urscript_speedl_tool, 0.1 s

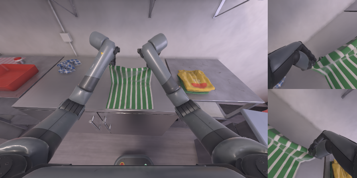R 106 372 555, 0 100 0, 6 0 100, 0, tips 16 39 124, 23 47 123, 6 51 125, -13 48 121. L -150 366 567, -1 100 1, -4 0 -100, 0, tips 14 -42 122, 24 -51 125, 6 -55 124, -13 -48 121. Base. Head 0 49. Camera 554, 0 75 66, 100 0 0

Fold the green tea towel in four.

speedl(in_tool([0.008, -0.057, 0.048, 0.00, 0.00, 0.00]), a=5) # right
rq_move(255) # right
set_thumb([0.000, 0.000, 0.000]) # right
set_index([0.000, 0.000, 0.000]) # right
set_middle([0.000, 0.000, 0.000]) # right
set_ring([0.000, 0.000, 0.000]) # right
speedl(in_tool([0.002, 0.066, 0.057, 0.00, 0.00, 0.00]), a=5) # left
rq_move(255) # left
set_thumb([0.000, 0.000, 0.000]) # left
set_index([0.000, 0.000, 0.000]) # left
set_middle([0.000, 0.000, 0.000]) # left
set_ring([0.000, 0.000, 0.000]) # left
set_base([0.000, 0.000, 0.00])
set_head([0.00, 0.00])
